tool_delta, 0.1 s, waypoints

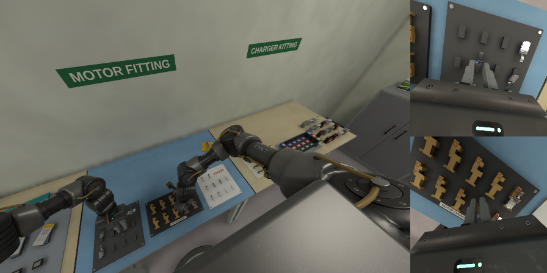R -128 766 260, -23 97 8, 31 0 95, 7. L -400 775 152, 14 95 -28, -90 0 -44, 19. Base. Camera 796, 0 71 71, 100 0 0

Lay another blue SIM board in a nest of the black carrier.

R501500500500500500516 L500500500500500500494
